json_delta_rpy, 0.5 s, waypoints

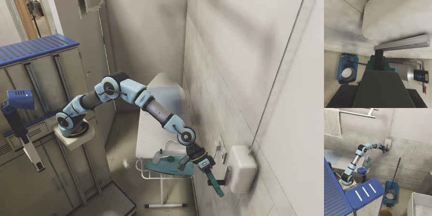R 337 -938 1125, -8 -76 -65, -52 -52 68, 20. Camera -133 -1097 1846, 58 56 -59, 69 -72 -1

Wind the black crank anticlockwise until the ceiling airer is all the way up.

{"arm": {"position": {"x": -49.8, "y": -53.3, "z": 81.1}, "rotation": {"roll": 0.5, "pitch": -0.2, "yaw": -0.1}, "grip": 0.00}}
